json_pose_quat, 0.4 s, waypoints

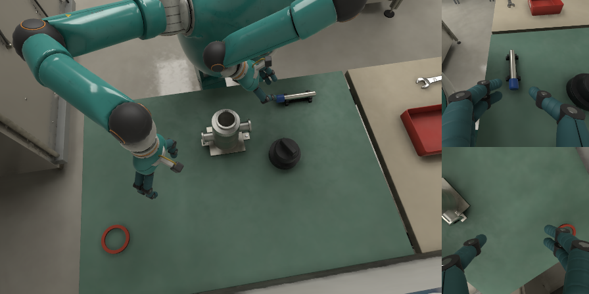R 420 -412 159, 7 1 -100, 63 -78 4, 93, tips 0 -56 145, 12 55 147, -12 55 146. L 281 -21 96, 20 67 -72, 93 -36 -7, 43, tips 0 31 145, 12 -29 147, -12 -29 147. Base. Camera 681 -364 833, -36 15 -92, 41 91 -1
{"right": {"position": [0.420, -0.412, 0.159], "rotation": [0.009, 0.942, 0.333, 0.034], "gripper": 0.093, "thumb": [0.000, -0.056, 0.145], "index": [0.012, 0.055, 0.147], "middle": [-0.012, 0.055, 0.146]}, "left": {"position": [0.281, -0.021, 0.096], "rotation": [0.239, -0.772, -0.514, -0.289], "gripper": 0.043, "thumb": [0.000, 0.031, 0.145], "index": [0.012, -0.029, 0.147], "middle": [-0.012, -0.029, 0.147]}, "base": [0.000, 0.000, 0.000]}

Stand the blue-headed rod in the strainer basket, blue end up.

{"right": {"position": [0.467, -0.538, 0.099], "rotation": [0.006, 0.900, 0.436, 0.015], "gripper": 0.094, "thumb": [0.000, -0.055, 0.145]}, "left": {"position": [0.279, -0.010, 0.053], "rotation": [0.298, -0.699, -0.515, -0.397]}}
